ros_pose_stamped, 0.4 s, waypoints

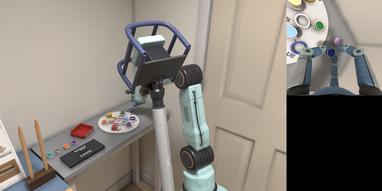R 575 15 83, 65 7 -76, 48 -81 33, 27, tips 0 -23 147, 16 9 145, -20 12 146. Base. Camera -656 670 787, 78 -46 -42, -51 -86 0
pose: {position: {x: 0.5747, y: 0.0147, z: 0.0831}, orientation: {x: 0.890, y: 0.296, z: 0.340, w: 0.072}}
gripper: {position: 0.0269}
thumb: {thumb_x: 0.0000, thumb_y: -0.0227, thumb_z: 0.1467}
index: {index_x: 0.0158, index_y: 0.0091, index_z: 0.1449}
middle: {middle_x: -0.0200, middle_y: 0.0123, middle_z: 0.1465}
base: {forward: 0.0000, left: 0.0000, turn_left: 0.000}

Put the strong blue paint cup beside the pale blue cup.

pose: {position: {x: 0.5209, y: 0.0604, z: 0.0725}, orientation: {x: 0.865, y: 0.365, z: 0.342, w: 0.041}}
gripper: {position: 0.0123}
thumb: {thumb_x: 0.0000, thumb_y: -0.0202, thumb_z: 0.1461}
index: {index_x: 0.0155, index_y: 0.0090, index_z: 0.1452}
middle: {middle_x: -0.0175, middle_y: 0.0093, middle_z: 0.1452}
